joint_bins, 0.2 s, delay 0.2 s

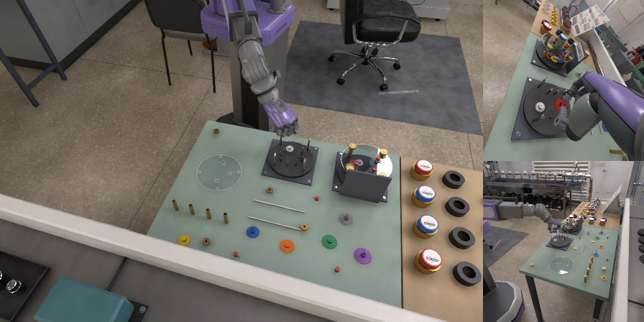R joints -41 86 100 26 -58 -47, 489 495 110, 0 -1 -100, 17 99 -1, 0, tips 18 36 104, 19 59 104, 7 33 77, -8 29 69, -17 31 62. Torso joints 706. Base. Camera 1157 789 852, -52 -37 -77, -54 84 -4

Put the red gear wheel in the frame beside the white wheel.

128 119 131 131 136 123 0 128 128 128 128 128 128 128 128 129 128 128 128 128 128 128 128 128 128 128
